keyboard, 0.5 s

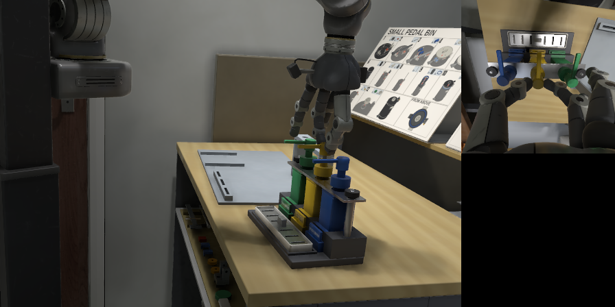R 208 202 978, -2 100 2, -25 -2 97, 19, tips 0 -22 175, 30 99 174, 0 20 177, -30 99 174. Base. Camera 1234, 2 24 97, 100 -6 0

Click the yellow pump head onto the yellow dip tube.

> f9 s1 x15 index 0 -2 1 ring 0 -4 2
